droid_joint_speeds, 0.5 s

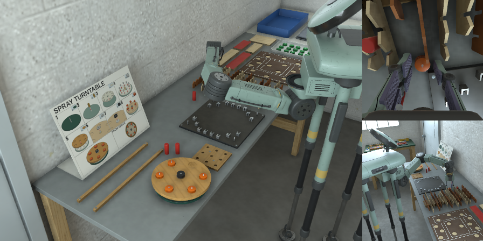R joints -20 106 85 108 -107 -89 36, 606 -273 25, 0 0 -100, -83 56 0, 40. Torso joints 604. Base. Camera 499 1400 992, 13 -82 -56, -99 -15 -1

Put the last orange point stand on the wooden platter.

[0.00, 0.00, 0.00, 0.00, 0.00, 0.00, 0.00, 1.00, 0.000, 0.000, 0.000, 0.000]
